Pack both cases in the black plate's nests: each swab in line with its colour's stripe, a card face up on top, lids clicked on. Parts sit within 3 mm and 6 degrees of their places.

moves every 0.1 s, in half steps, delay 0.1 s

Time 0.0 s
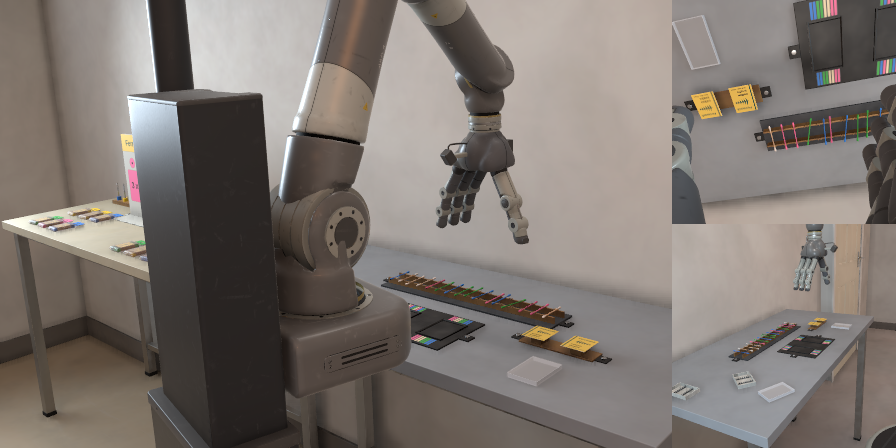C514 R565587582500600500448500586152t500408676i530590678m500590678r470590678e514470512

hold
R503498485500508500500
R508498462500522500500
R510498445500532500500
R514498439500536500500
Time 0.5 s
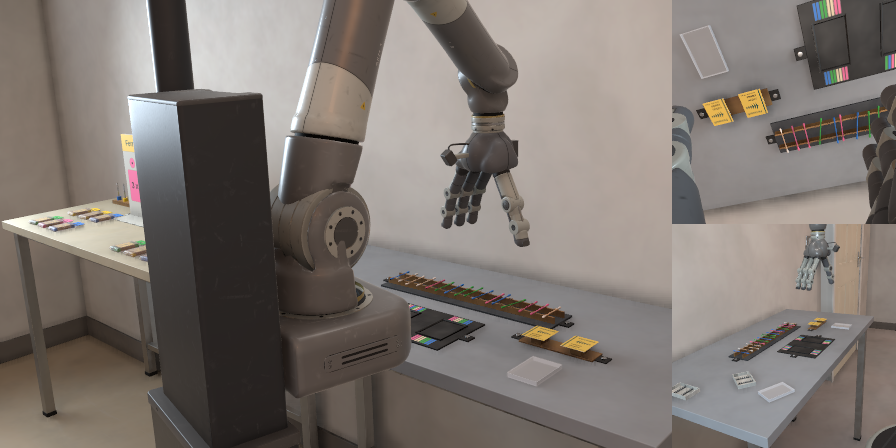C514 R566587577500600500458500591152t500408676i530590678m500590678r470590678e513469510

R514498436500538500500
R514498436500538500500
R512496435500538500500
R513496437498538501500
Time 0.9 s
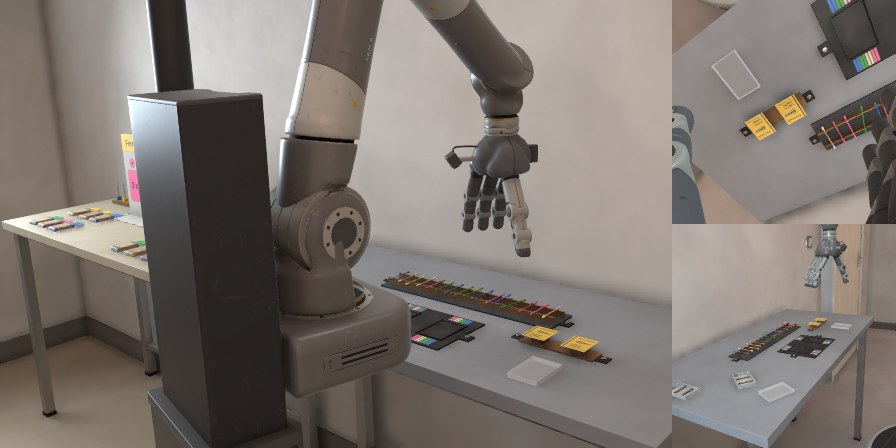C514 R569587563500600501486500599152t500408676i530590678m500590678r470590678e509467504

R514498436498536501500
R514498436500536500500
R514498436500538500500
R512498435498538501500
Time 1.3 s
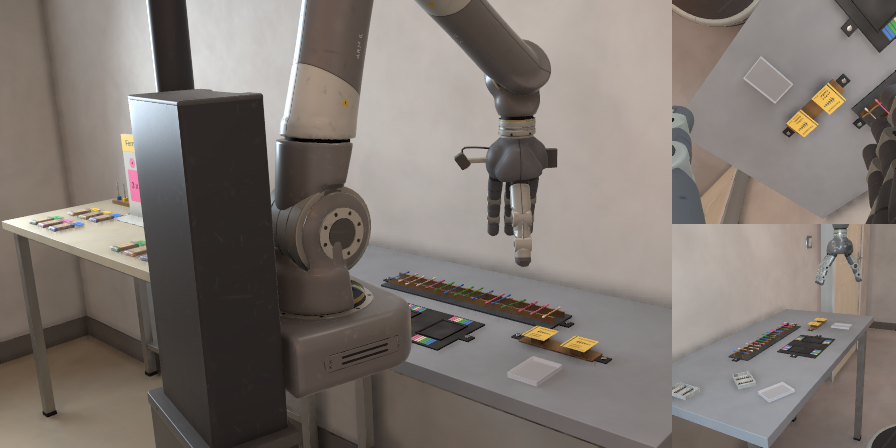C514 R572586549500600501515499599152t500408676i530590678m500590678r470590678e505465499

R514498436498538501500
R513498437500538500500
R513502442500534500500
R510510450498528501500
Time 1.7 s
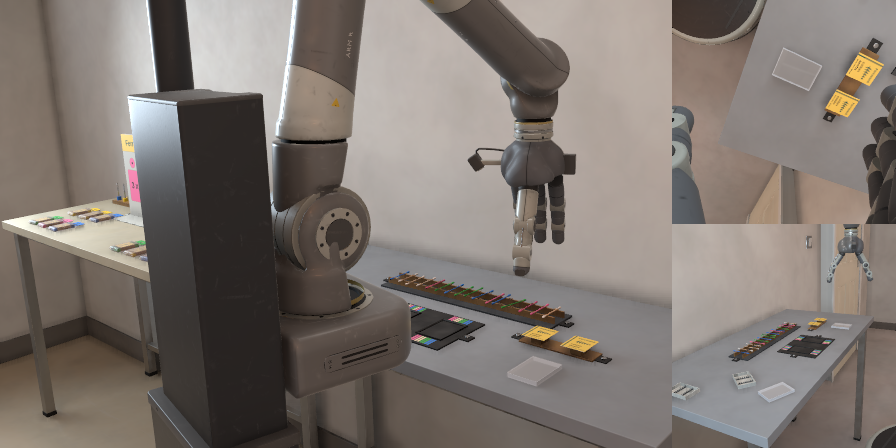C514 R575586535500600501544499590152t500408676i530590678m500590678r470590678e502464494

R507510470497518499500
R503504487
R501500497500502500500
hold
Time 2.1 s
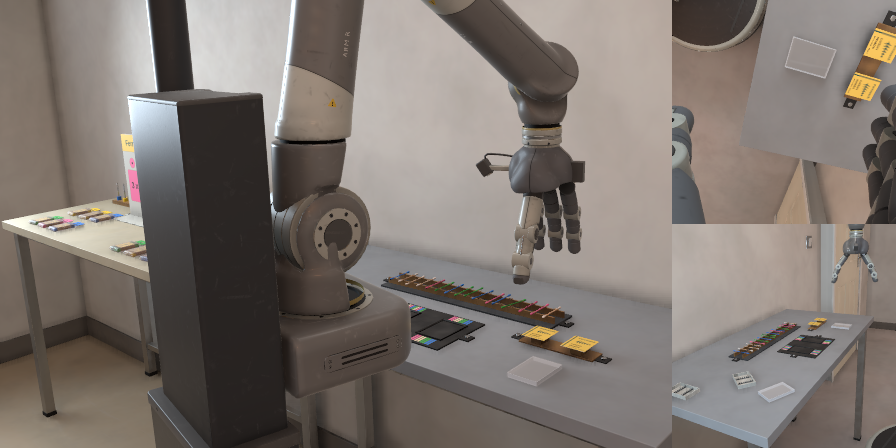C514 R576587529500600500554500584152t500408676i530590678m500590678r470590678e501464493

hold
B500500502
B500500506
B500500513
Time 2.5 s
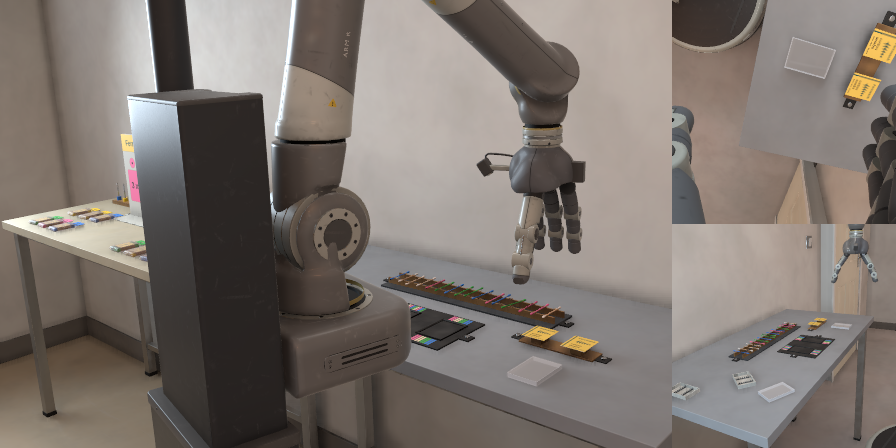C514 R576587529500600500554500584152t500408676i530590678m500590678r470590678e501464493

B500500520
R498500501 B500500527
B500500533
B500500539
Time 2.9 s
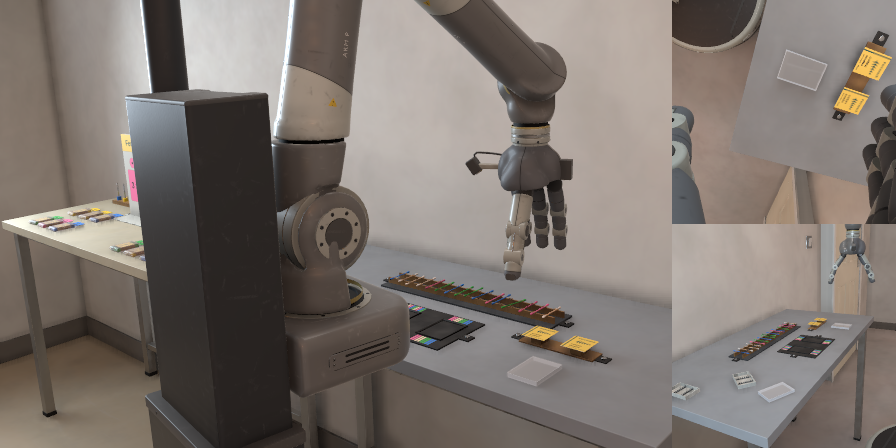C514 R572587536500600500548500588152t500408676i530590678m500590678r470590678e501464495

B500500544
B500500549
R498500501 B500500555
B500500560
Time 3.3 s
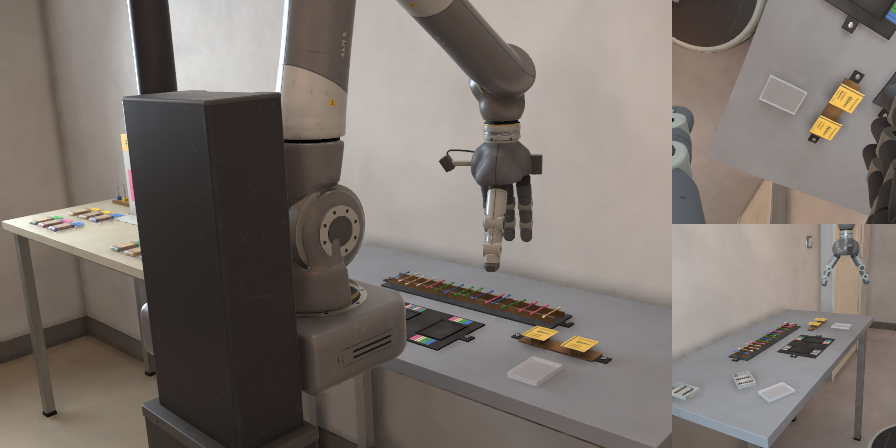C514 R563587549500600500535500594152t500408676i530590678m500590678r470590678e498464498

B500500564
B500500567
B500500571
B500500575
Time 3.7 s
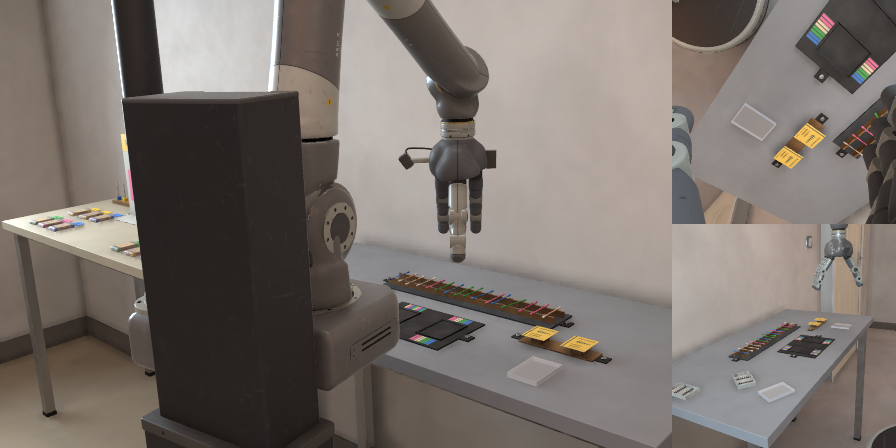C514 R547587565500600500515500599152t500408676i530590678m500590678r470590678e494464502

R500500500500498500500 B500500577
B500500579
R500500500 B500500581
B500500582
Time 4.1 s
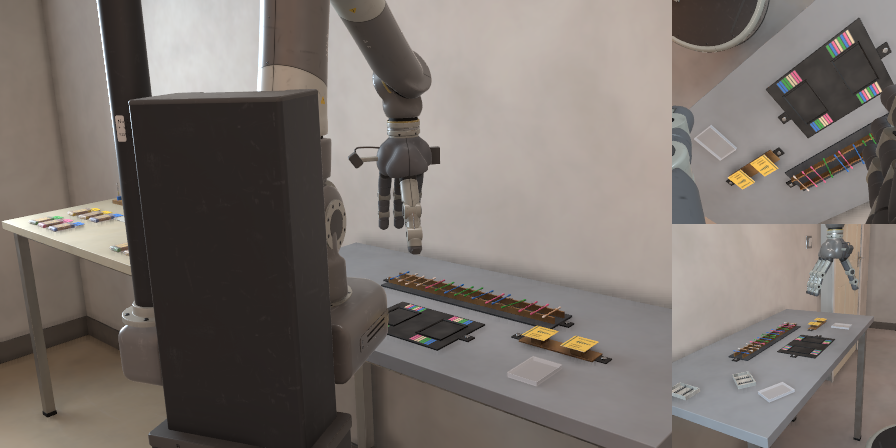C514 R524587580500600500490500599152t500408676i530590678m500590678r470590678e488464506

B500500583
B500500583
B500500583
B500500582
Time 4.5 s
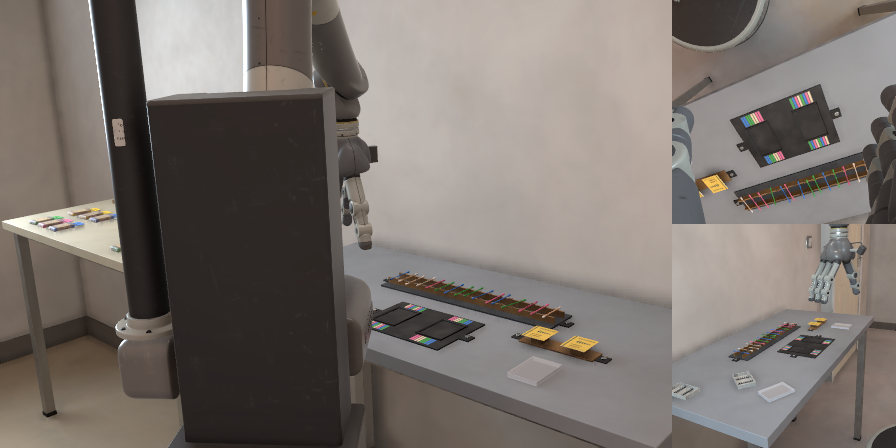C514 R497587589500600500465500594152t500408676i530590678m500590678r470590678e481464508

B500500581
B500500578
B500500575
B500500573
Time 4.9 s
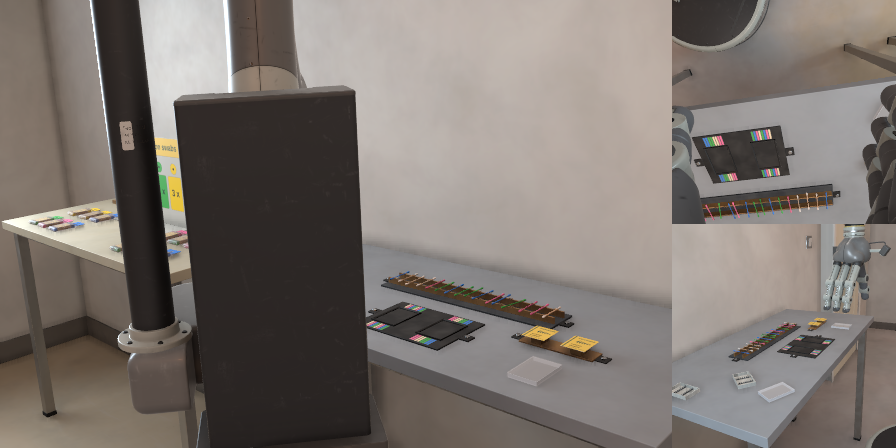C514 R469587591500600500443500582152t500408676i530590678m500590678r470590678e474464508

B500500570
B500500566
B500500561
B500500557
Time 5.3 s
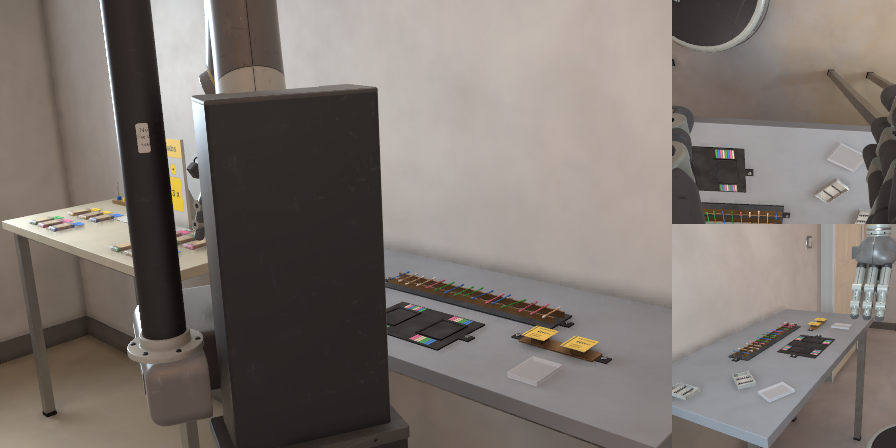C514 R446587587500600500427500568152t500408676i530590678m500590678r470590678e467464507

B500500552
B500500547
B500500540
B500500534
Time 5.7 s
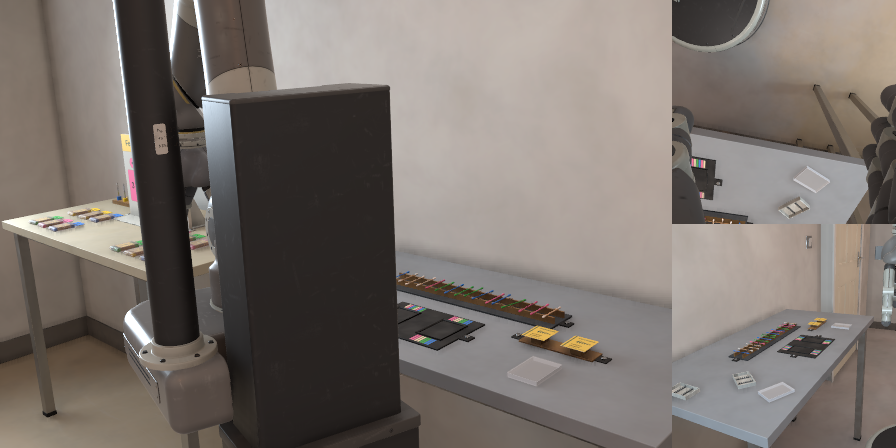C514 R429587581500600500417500556152t500408676i530590678m500590678r470590678e463464505

R503500501 B500500529
R503500501500502500500 B500500523
B500500516
R501500502 B500500510
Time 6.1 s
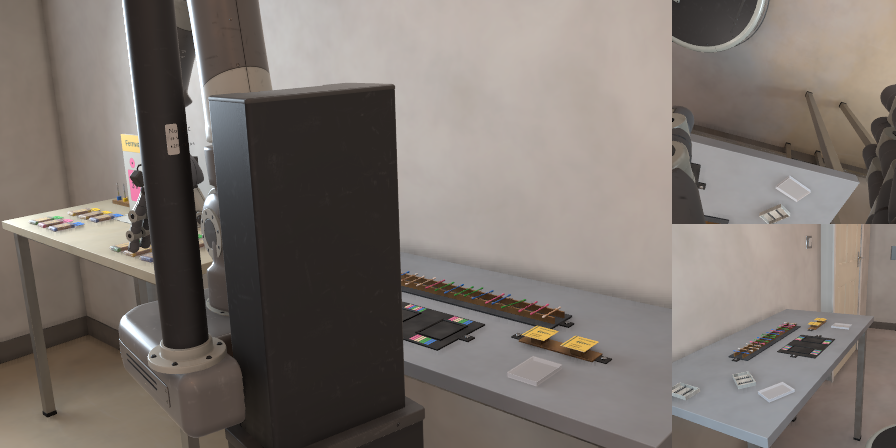C514 R421587577500600500413500550152t500408676i530590678m500590678r470590678e461464504

B501500503
B508500493
B521500481
B535499470
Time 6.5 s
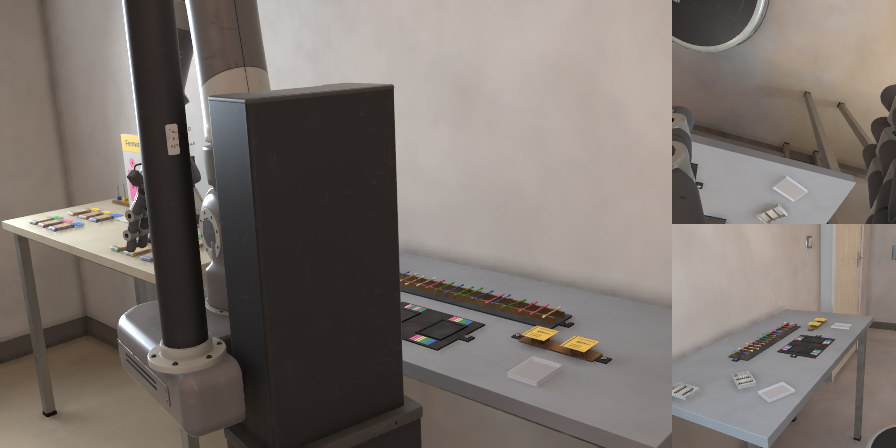C514 R421587579500600500413500550152t500408676i530590678m500590678r470590678e460464505

R498502505 B546498460
B554498454
B559497451
B560497450
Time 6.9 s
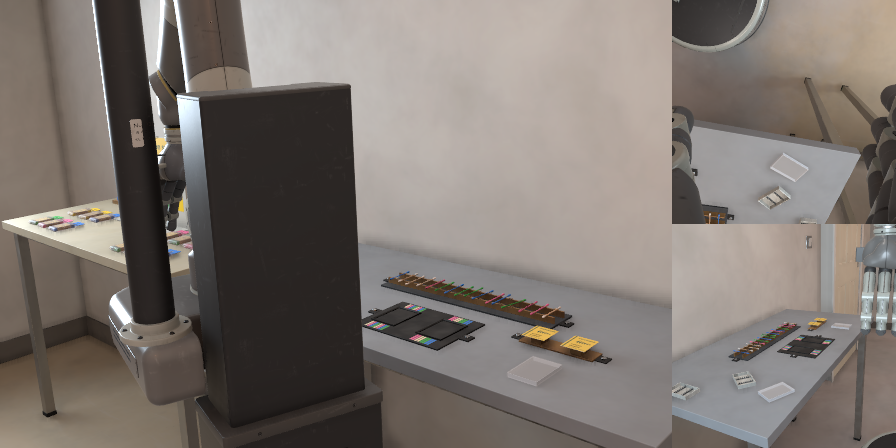C514 R423587603500600500420500561152t500408676i530590678m500590678r470590678e453464523

B557497453
B550498458
B541498466
B529499476
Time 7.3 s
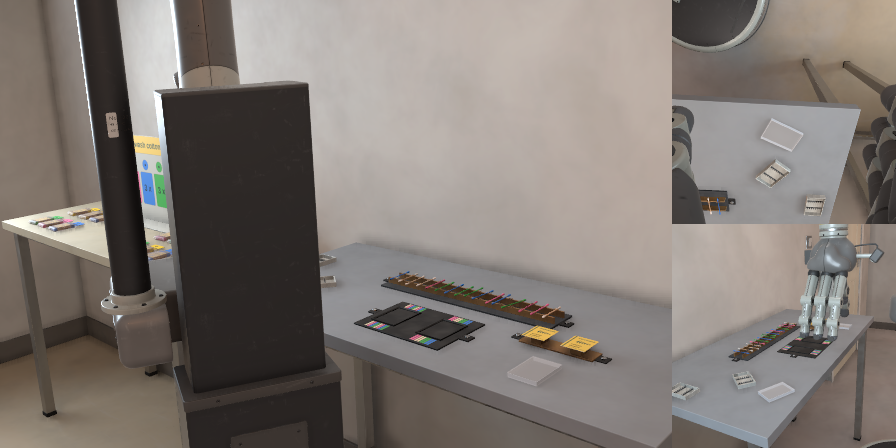C514 R429587631500600500430500571152t500408676i530590678m500590678r470590678e447464548

B516499488
R500498496
hold
hold
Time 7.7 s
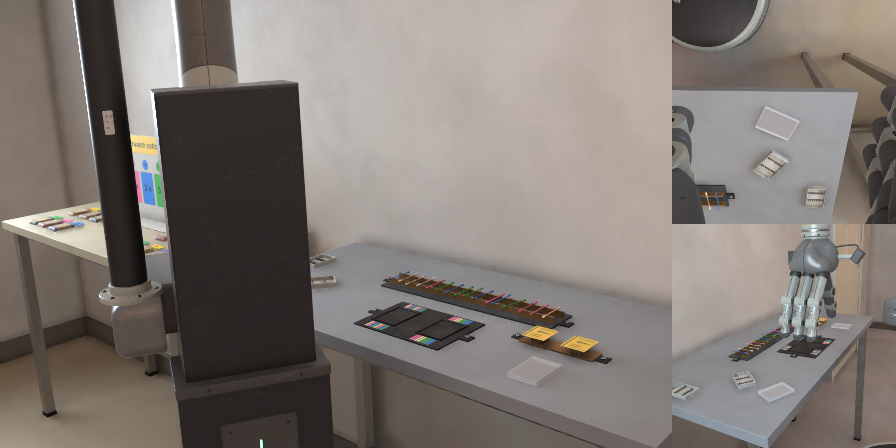C514 R430587637500600500432500574152t500408676i530590678m500590678r470590678e446464556

hold
hold
hold
R514510522t500504500i500496500m500496500r500496500
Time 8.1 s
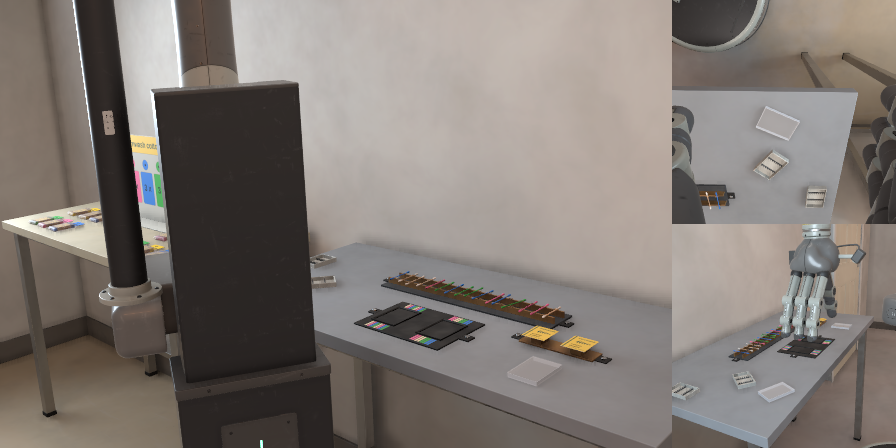C514 R430587637500600500432500574152t500408676i530590678m500590678r470590678e446464556

R529520548t500512500i500488500m500488500r500488500
R541530571
R549534583t500510499i500490499m500490499r500490499
R554536587t500508499i500490499m500490499r500490499
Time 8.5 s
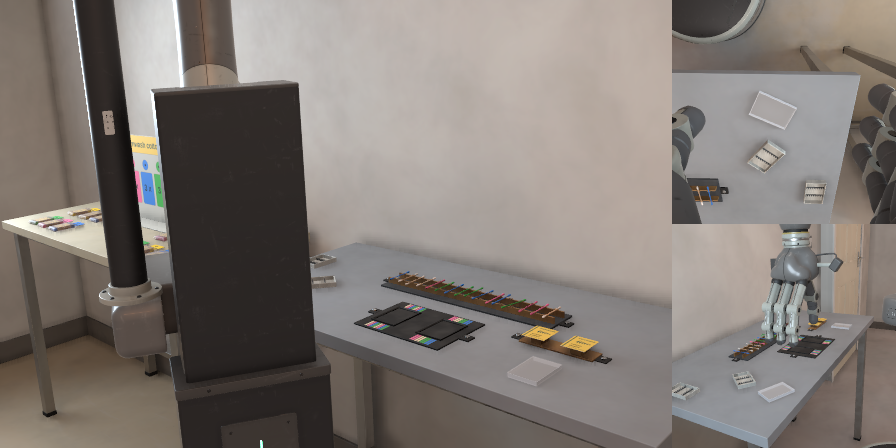C514 R438592649500600499432500574136t500419676i530578679m500578679r470578679e445466566

R555536589t500507500i500489500m500489500r500489500
R553536590503500501500t500506500i500488500m500488500r500488500
R553538590t500507500i500487500m500487500r500487500
R555538589t500507499i500488500m500488500r500488500
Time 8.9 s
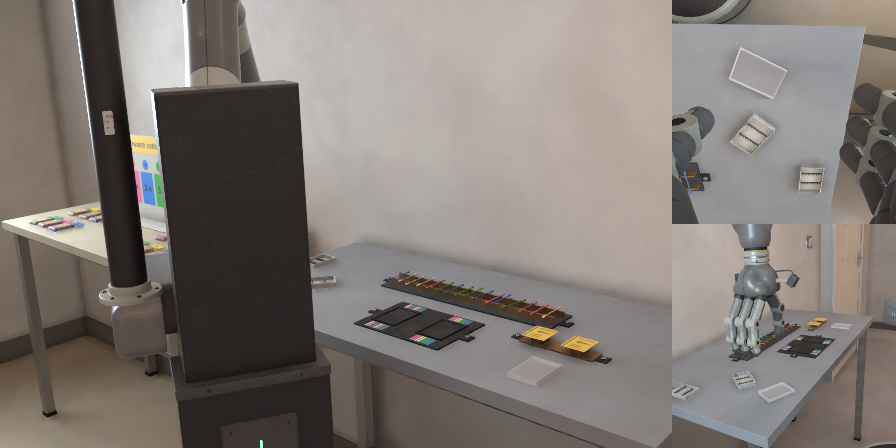C514 R449600668499600499432500574115t500427676i530565678m500565678r470565678e445474586

R553536590t500508499i500488500m500488500r500488500
R553536590t500509499i500488500m500488500r500488500
R553536590t500510500i500489500m500489500r500489500
R553536590t500511500i500495500m500495500r500495500
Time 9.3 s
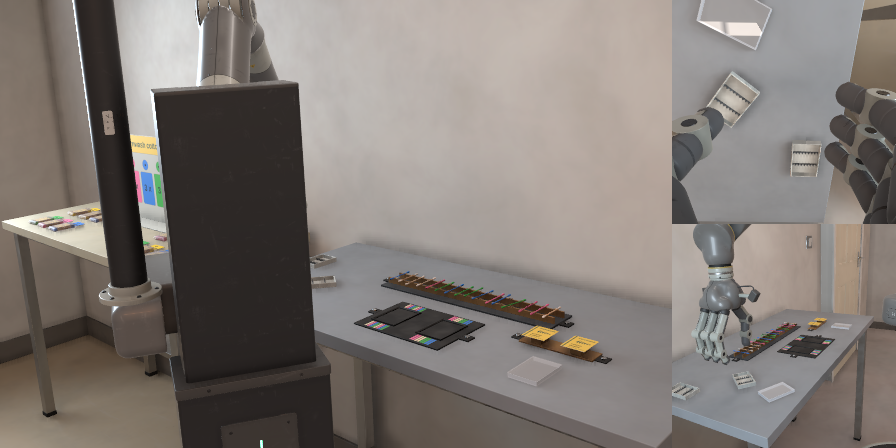C514 R461609688499600499432500574091t500436676i530550678m500550678r470550678e449485604

R553536590t500511500i500496500m500496500r500496500
R553536590504500500500t500511500
R552536588t500505500i500499500m500499500r500499500
R550536584t500504500i500496500m500496500r500496500
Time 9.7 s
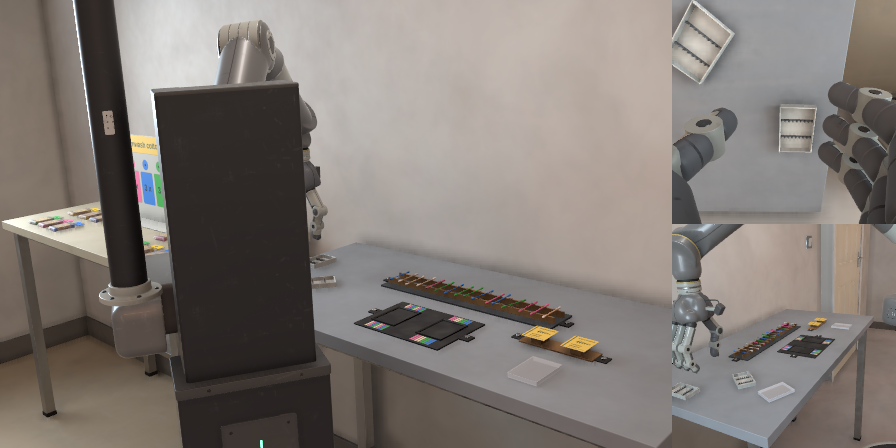C514 R473617708499600500432500574074t500448676i530545678m500545678r470545678e455502620

R546536580t500503500i500499500m500499500r500499500
R534536561t500505500
R522536538t500508500i500497500m500497500r500497500
R509522518t500502500i500501500m500501500r500501500
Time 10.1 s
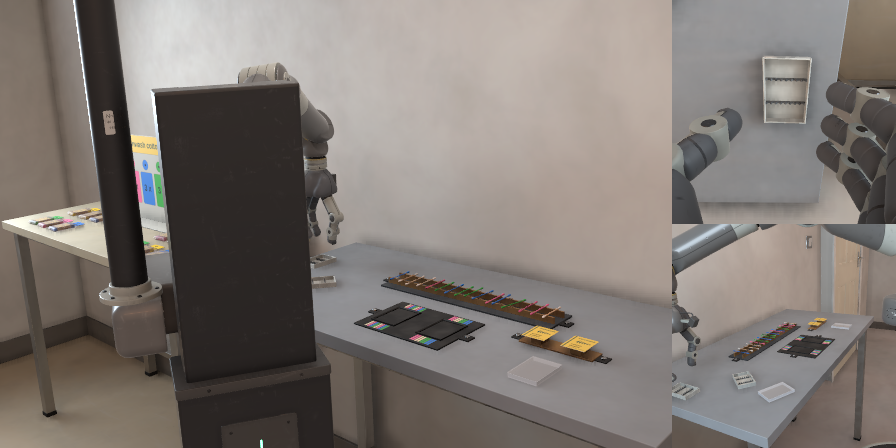C514 R482626723499600500432500574069t500452676i530544678m500544678r470544678e461523631

Rt500501500i500501500m500501500r500501500
hold
hold
hold
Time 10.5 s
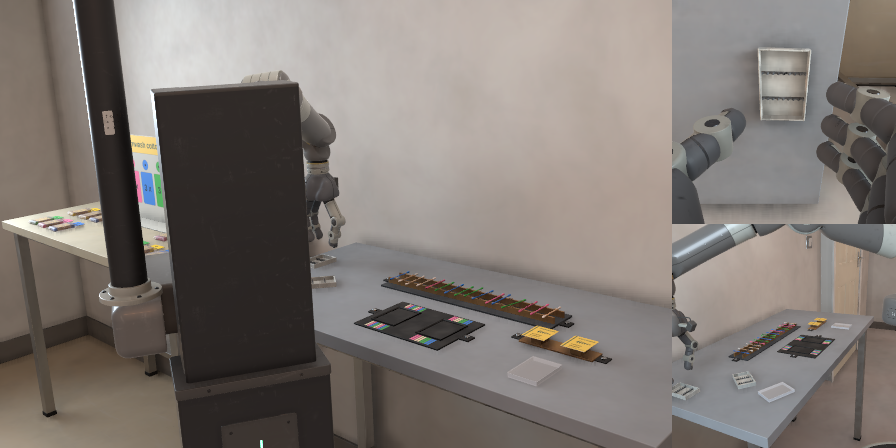C514 R483627724499600501432499574066t500454676i530544678m500544678r470544678e462527632

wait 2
R498500501
hold
R496500500
hold
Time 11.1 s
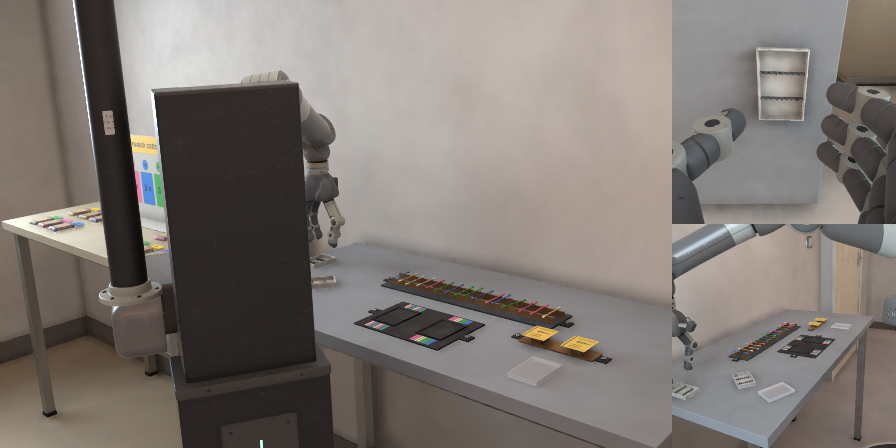C514 R483627724499600501432499574066t500454676i530544678m500544678r470544678e462527632

hold
R496518493
R491536487501498502500
R486544487
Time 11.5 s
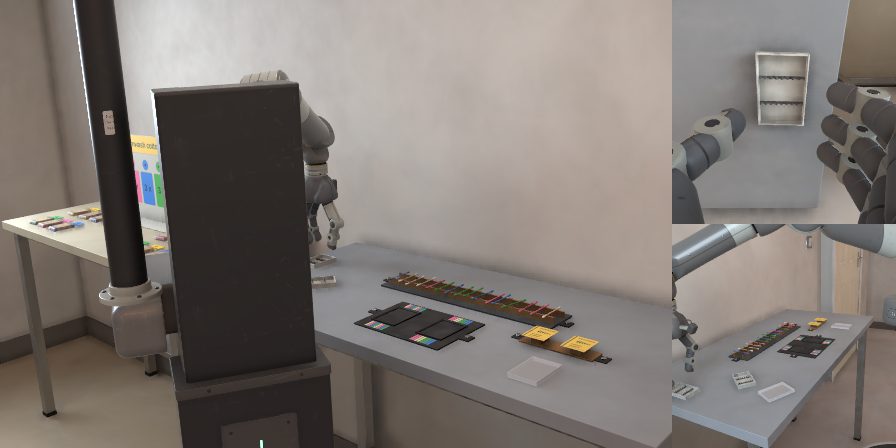C514 R482630723499600501432499573067t500454676i530544678m500544678r470544678e462527632

R488542490500498500500
R493536495
R499526498
R502512499
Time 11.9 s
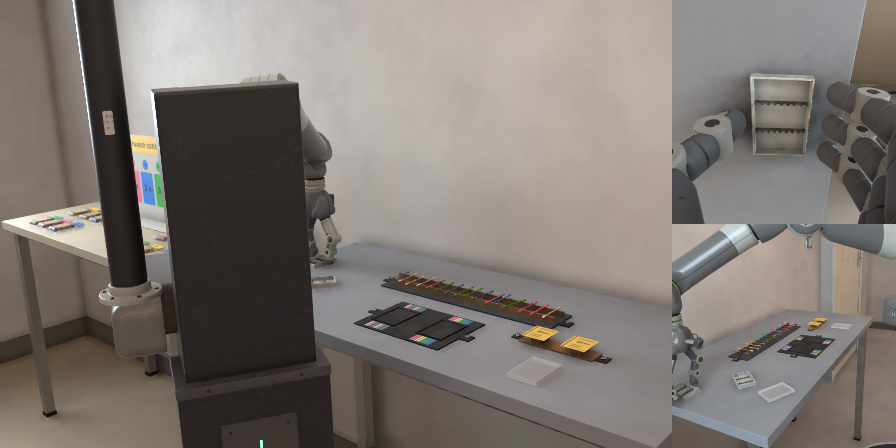C514 R480639722499600501431498573067t500454676i530544678m500544678r470544678e461528633

hold
hold
Rt500505500i500495500m500495500r500495500
hold
Rt500505500i500495500m500495500r500495500
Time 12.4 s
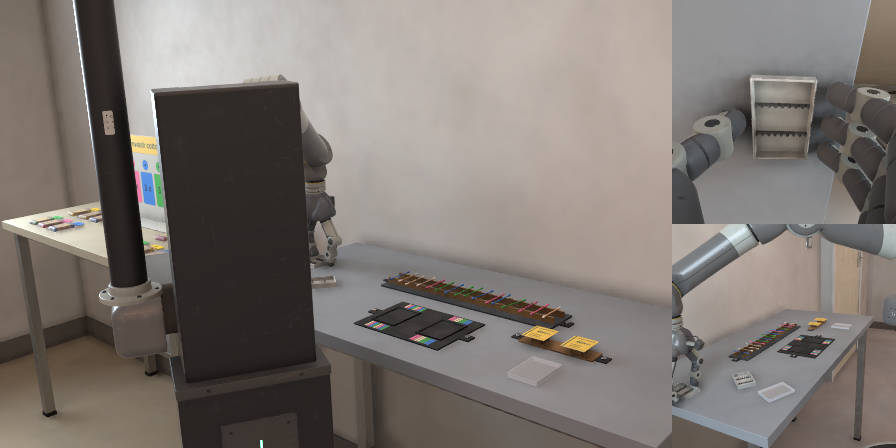C514 R480640721499600501431498573065t500454676i530543678m500543678r470543678e462529633

Rt500505500i500495500m500495500r500495500
Rt500505500i500495500m500495500r500495500
R498500501t500505500i500495500m500495500r500495500
Rt500505500i500495500m500495500r500495500
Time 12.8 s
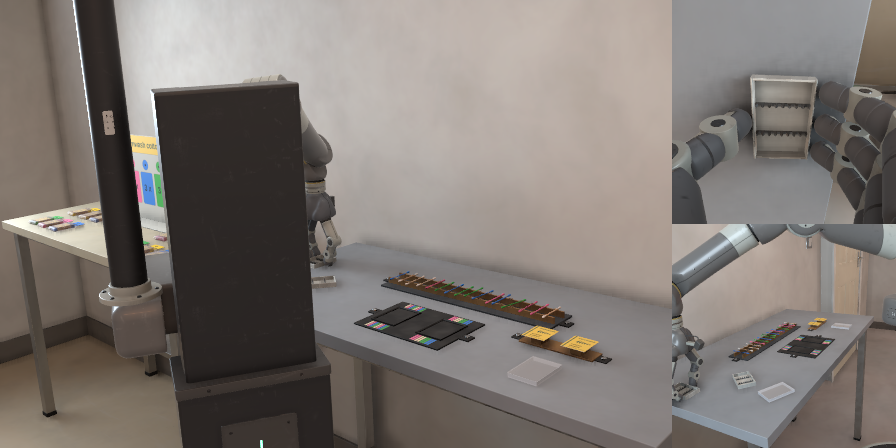C514 R480640721499600501431498573054t500460676i530537678m500537678r470537678e462529633

Rt500500499i500495500m500499500r500499500
Rt500503500i500499500
hold
Ri500501500
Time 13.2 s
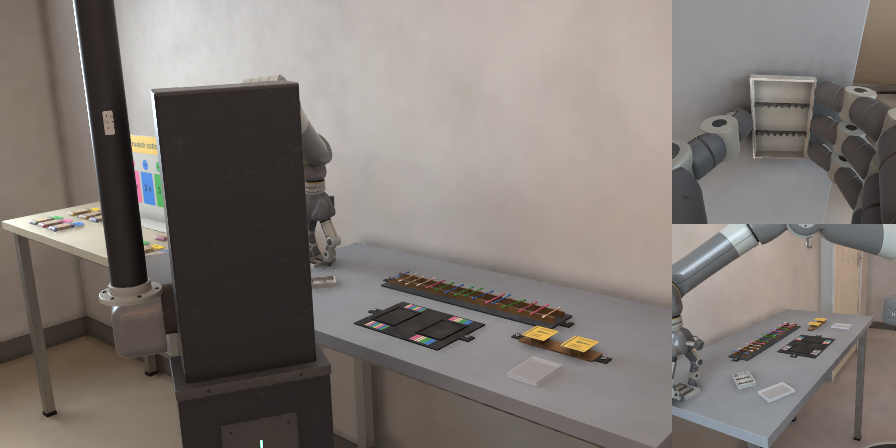C514 R480639722499600501431498573051t500461676i530535678m500535678r470535678e461529633

R502502499t500503499
Ri500499499r500499499
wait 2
R500478500
R502456495
R510448475
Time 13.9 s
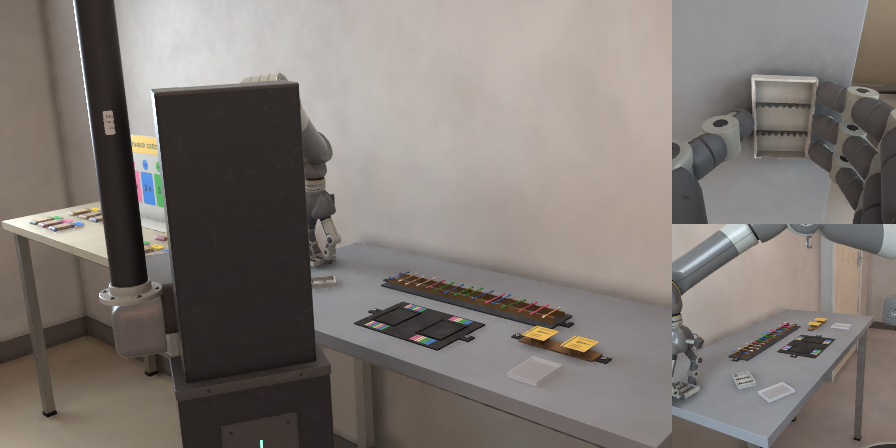C514 R480637721499600501431498573051t500461676i530535678m500535678r470536678e462528633

R518456452
R529468433
R535480419500498500500
R537490407
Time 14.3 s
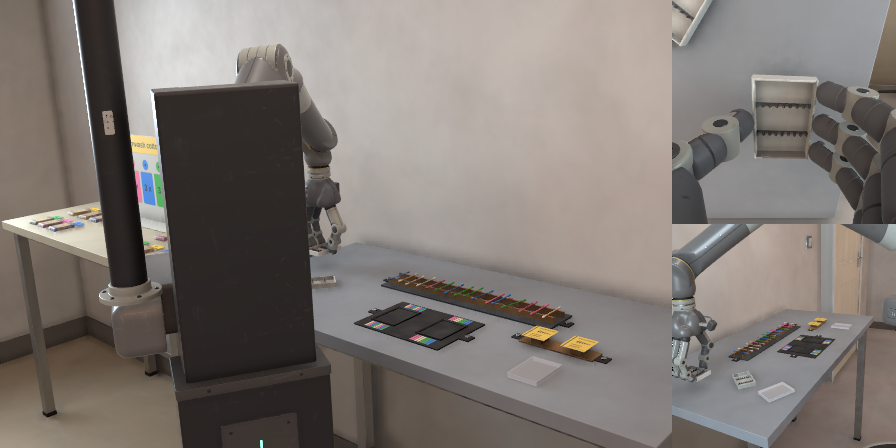C514 R485628710499600502431498572051t500461676i530535678m500535678r470536678e463514626

R539494401
R542498398
R542500398
R540500398
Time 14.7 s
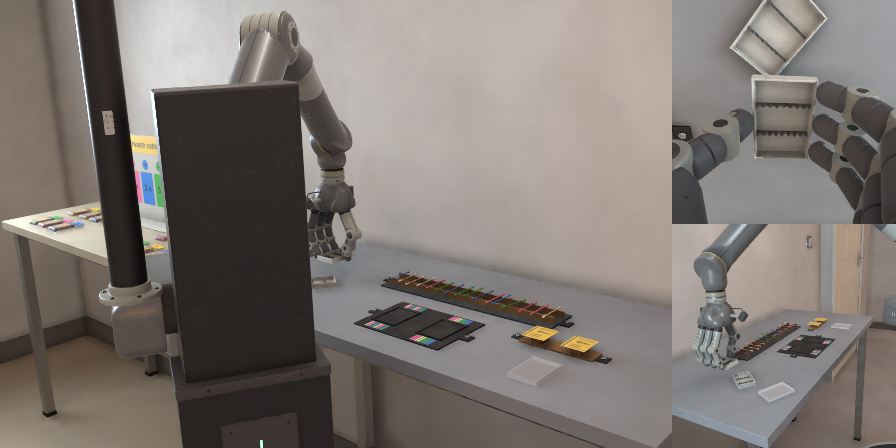C514 R494627687499600502431497572051t500461676i530535678m500535678r470536678e467498615

R540500398e511458456
R540500398e511462456
R541500400
R544500398
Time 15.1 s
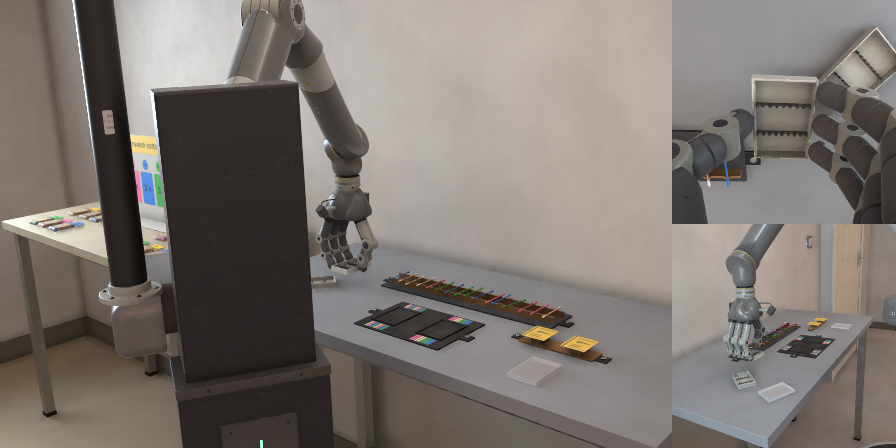C514 R502627665499600502430498572051t500461676i530535678m500535678r470536678e471488604

R544500397m500498499
R542498398
R543498399
R543500399497498499500
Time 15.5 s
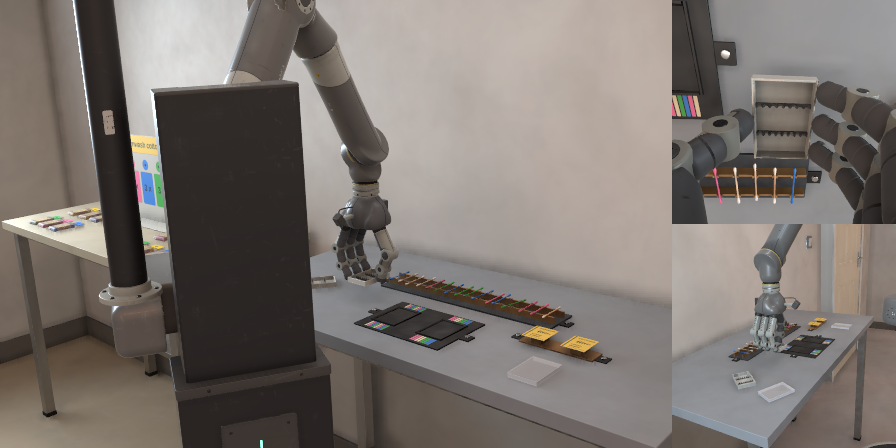C514 R512627642499600502430498572050t500461676i530535678m500535678r470535678e476481592

R539504401
R537510407
R534518417500500500500
R523530443
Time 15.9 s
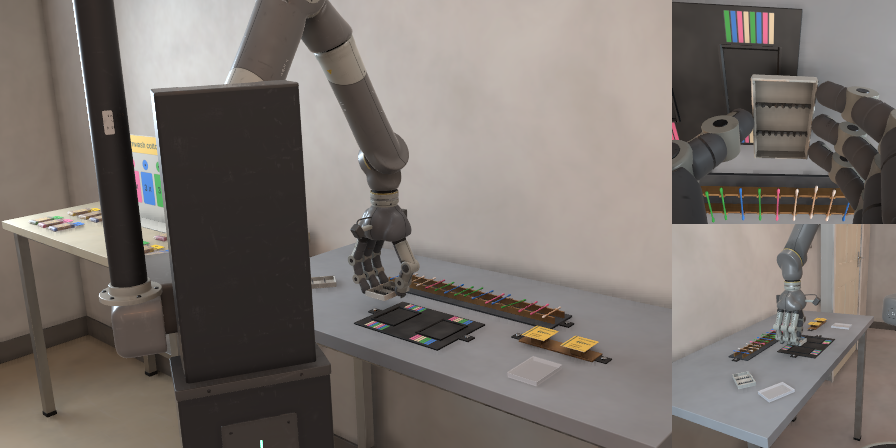C514 R521629620499600502430498571050t500461676i530535678m500535678r470535678e481478582

R512538471
R503526492
hold
R499498498
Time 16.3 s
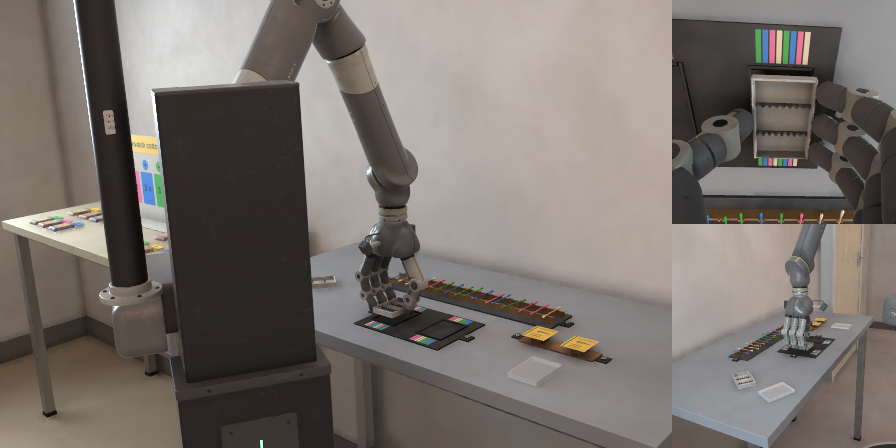C514 R523635615498600502430498571050t500461676i530535678m500535678r470535678e486480582

hold
hold
hold
R503500501
hold
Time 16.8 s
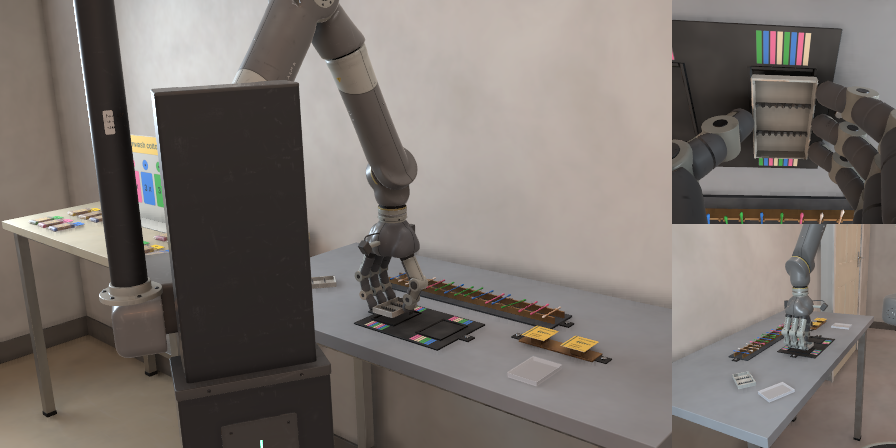C514 R523635614499600501430498571050t500461676i530535678m500535678r470535678e486480582

hold
hold
R502508499
R502518499
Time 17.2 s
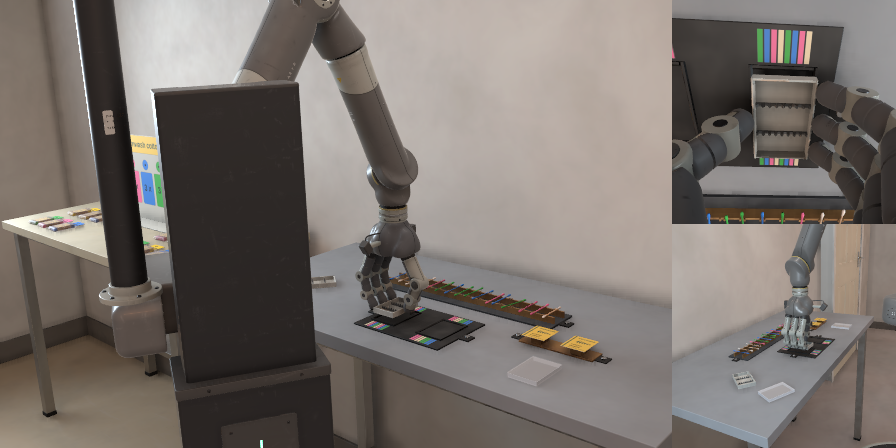C514 R523635615499600501430498571050t500461676i530535678m500535678r470535678e486480582

R503520501
R500516500t500502500i500499500m500499500r500499500
R500508500t500501500
R500502500t500499500i500501500m500501500r500501500
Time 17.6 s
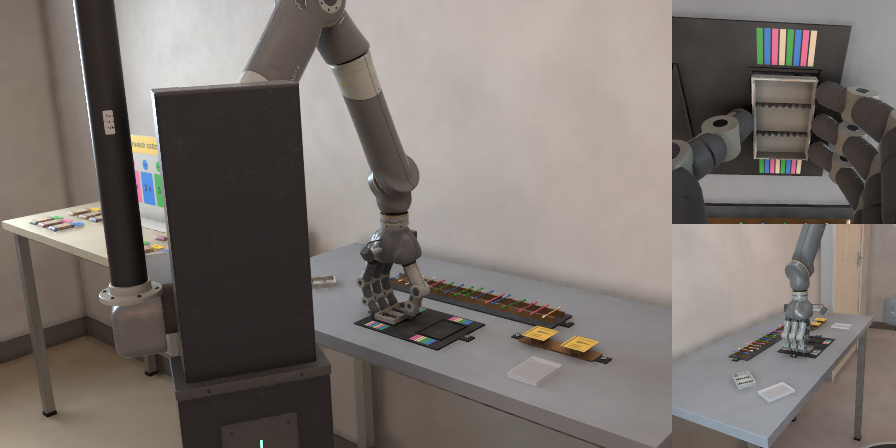C514 R524638615499600501430498571050t500461676i530535678m500535678r470535678e489482584

Rt500498500i500502500m500502500r500502500
Rt500496500i500504500m500504500r500504500
Rt500495500i500505500m500505500r500505500
Rt500493500i500506500m500506500r500506500
Rt500493500
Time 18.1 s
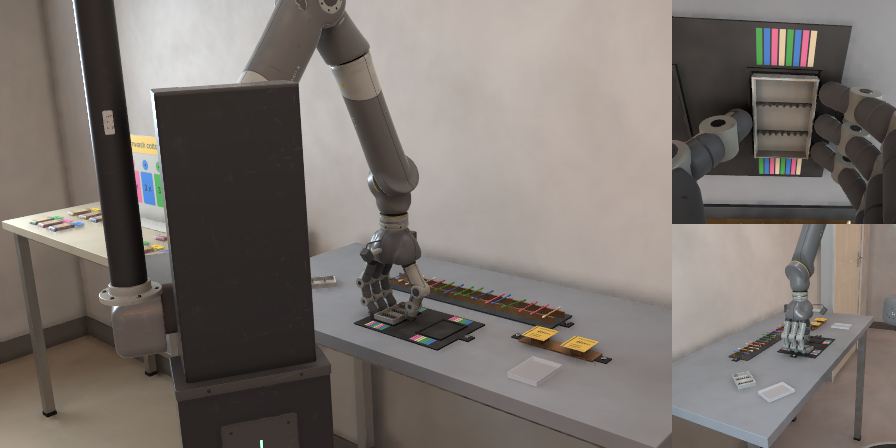C514 R524639615499600501430498571056t500459675i530538678m500539678r470539678e489482584

Rt500493500i500503500
hold
hold
Rt500498501
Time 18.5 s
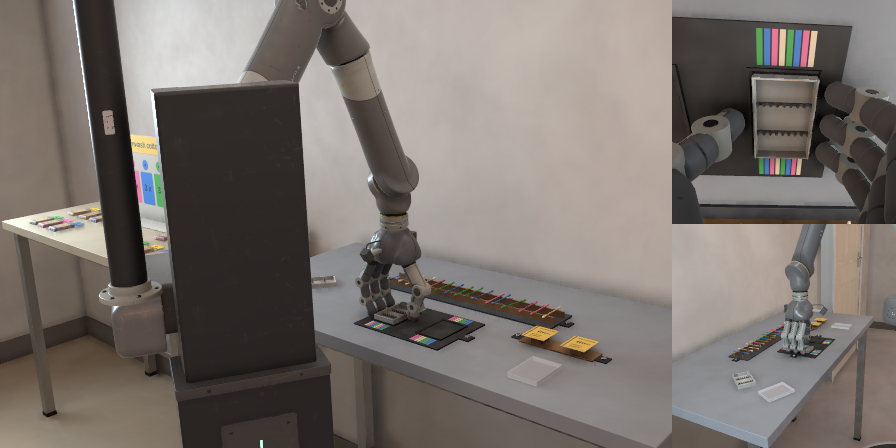C514 R524639615499600501430498571067t500452675i530543678m500543678r470543678e489482584

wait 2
R500478500t500498500i500503500m500503500r500502500
R497456504500502500500t500499500i500501500m500501500r500501500
R482450523500508500500t500503500
R467458546500514500500
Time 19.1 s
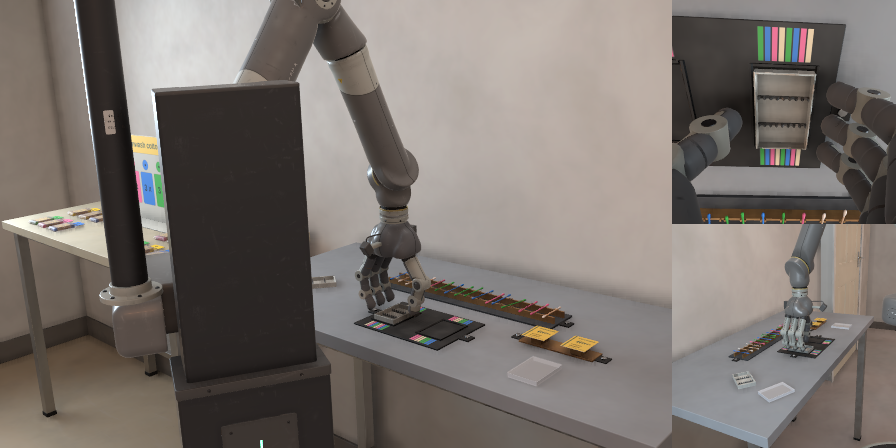C514 R524634615499600501430498572070t500450676i530544678m500544678r470544678e486479582

R457470565500520500500
R450484573498524501500
R446494579498524501500
R446498582500526500500
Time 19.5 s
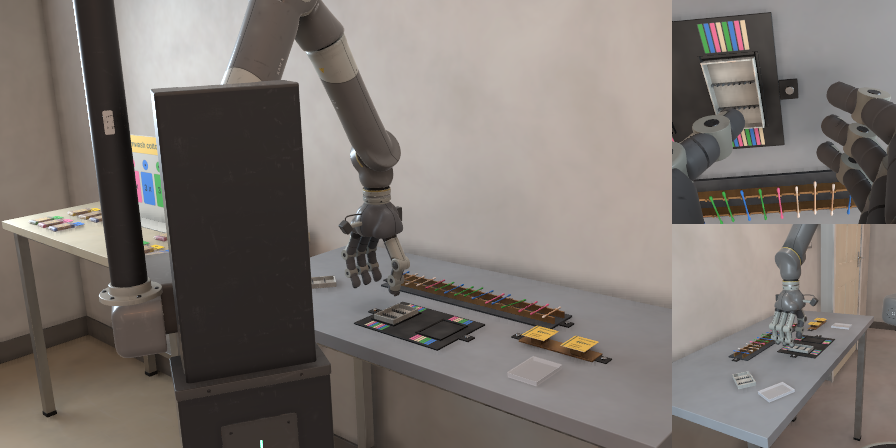C514 R515627628499600501442499581067t500453676i530544678m500544678r470544678e476477585

R444500583500526500500
R443500581500526500500
R444500583502528499500
R444500583503528501500
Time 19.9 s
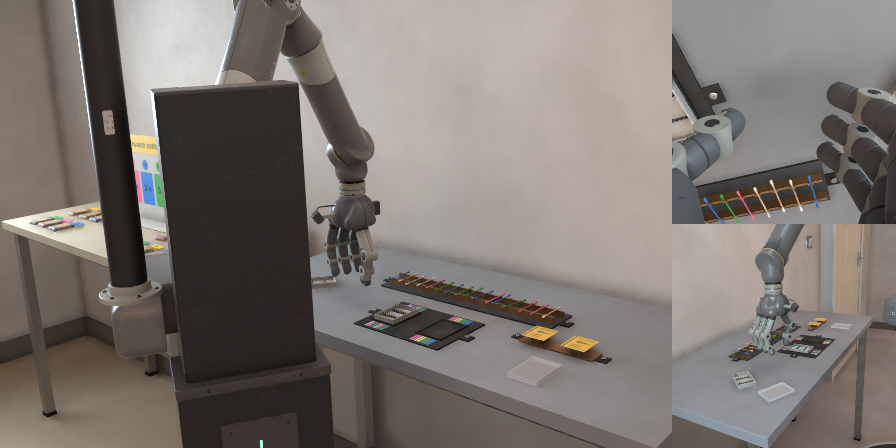C514 R502627646500600500459499591067t500453676i530544678m500544678r470544678e468480594

R443500581501526502500e457524543
R444500583500526500500e454526542
R443502581502526499500e459528539
R450506573502522499500
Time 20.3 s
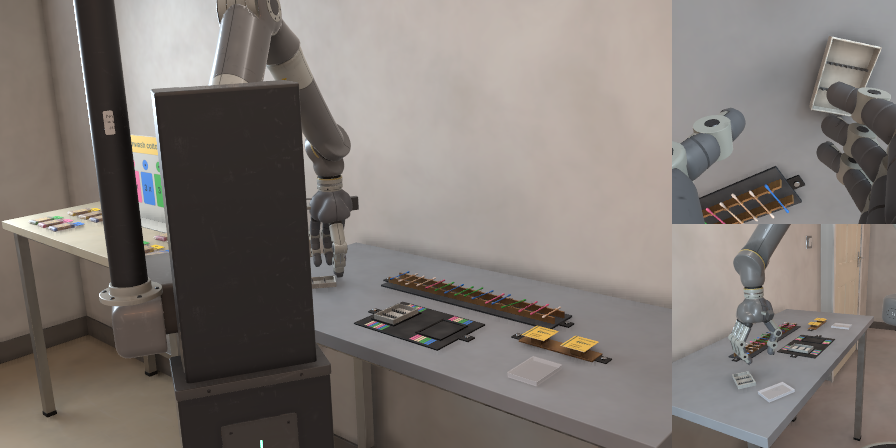C514 R490627665500600501480499598067t500453676i530544678m500544678r470544678e459486604

R466516551501516502500
R482526530501510502500
R492518511
hold
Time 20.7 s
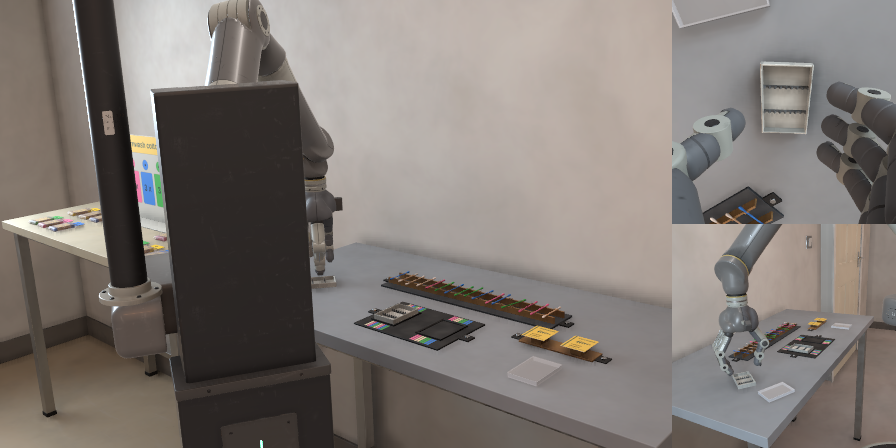C514 R482630677500600501493499600067t500453676i530544678m500544678r470544678e453492611

hold
hold
R501522502502498499500
R501542502502496499500
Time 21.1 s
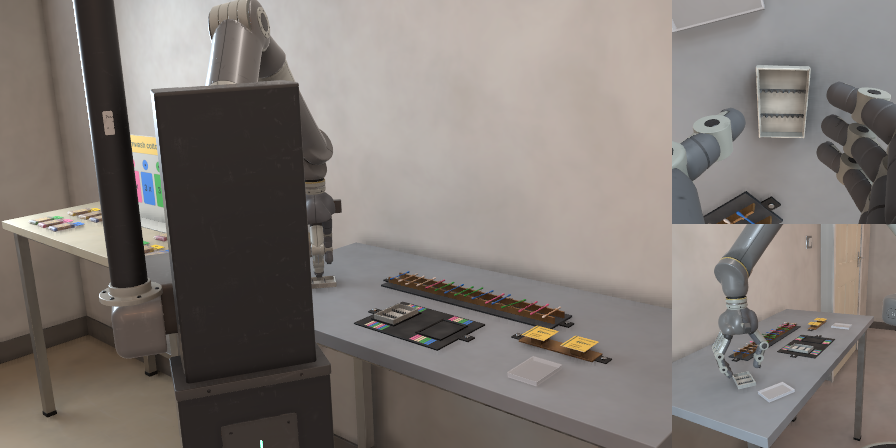C514 R481631677500600501493499600067t500453676i530544678m500544678r470544678e453492611

R502544499500496500500
R502532499
R500516500
R500504500
